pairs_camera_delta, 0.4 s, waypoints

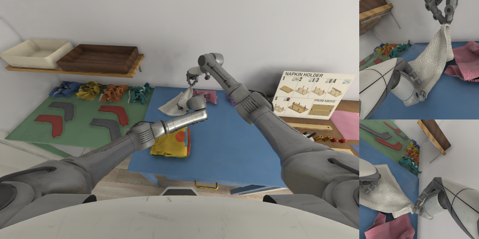R 86 -253 845, 1 43 90, -92 -35 18, 0, tips 17 43 134, 19 60 135, 7 49 68, -11 46 60. L 40 -71 863, 8 45 89, 78 53 -33, 9, tips 16 -31 133, 17 -67 134, 7 -47 78, -11 -44 69. Base. Head 0 54. Camera 1457, 0 -58 -81

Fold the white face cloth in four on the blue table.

R: position x=+0 y=+0 z=+0 thumb thumb_x=+1 thumb_y=+15 thumb_z=-6 index index_x=+2 index_y=-14 index_z=-6 middle middle_x=+0 middle_y=+0 middle_z=+0 ring ring_x=+0 ring_y=+0 ring_z=+0 | L: position x=-3 y=+0 z=+4 rotation rx=+0.2 ry=-0.2 rz=+0.1 grip=-9 thumb thumb_x=+1 thumb_y=-9 thumb_z=-2 index index_x=+1 index_y=+8 index_z=-2 middle middle_x=+0 middle_y=+0 middle_z=-5 ring ring_x=+0 ring_y=+0 ring_z=-4 | base forward=+0 left=+0 turn_left=+0.0
